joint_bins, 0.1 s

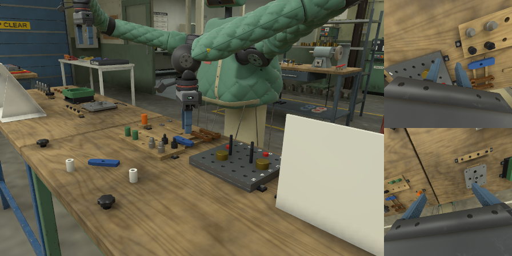R joints 107 48 -85 104 -75 104 -122, 738 -230 362, 0 0 -100, 0 -100 0, 110. L joints -44 122 30 113 105 -65 13, 687 427 114, -1 0 -100, -46 -89 0, 36. Torso joints 664. Base. Camera 1213 1075 382, -61 -73 -31, -77 64 1

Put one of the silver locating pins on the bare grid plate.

128 128 128 128 128 128 128 255 120 137 131 125 130 134 132 83 128 128 128 128
